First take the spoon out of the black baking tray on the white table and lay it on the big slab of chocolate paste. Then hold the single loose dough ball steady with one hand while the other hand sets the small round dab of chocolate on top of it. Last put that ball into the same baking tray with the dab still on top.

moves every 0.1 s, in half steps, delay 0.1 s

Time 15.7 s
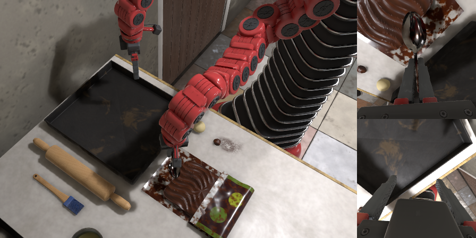C557 R469730455500600500483500599080e506655488 L504752379498599514401500489006e538686406

L550496446498544501500e500480468
L550500446498544501500e502478471
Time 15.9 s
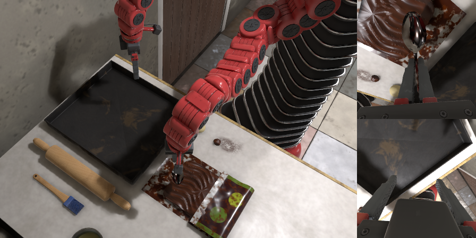C557 R469730455500600500483500599080e506654488 L508752374501599514400500503006e538684403

L552516450498538501500e499482470
L548530452500532500500e499482466
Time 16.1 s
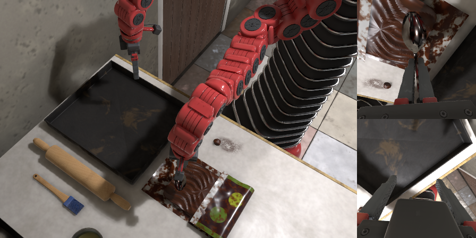C557 R469730455500600500483500599080e506655488 L513753369502599514401500516006e538682400

L536544463500520500500e499486470
L527546475e503500477
